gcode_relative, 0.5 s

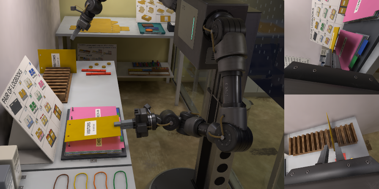R 626 -464 1080, 57 -4 -82, -8 -100 0, 20. L 469 252 936, 99 -7 -9, -9 0 -100, 1. Base. Camera 613 1293 1616, -20 -87 -46, -98 20 5

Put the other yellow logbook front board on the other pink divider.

T1 G91 G1 X0.2 Y0.1 Z-28.4
T2 G91 G1 X-0.9 Y3.0 Z-9.5 A0.2 B-0.2 C0.0 S0.3
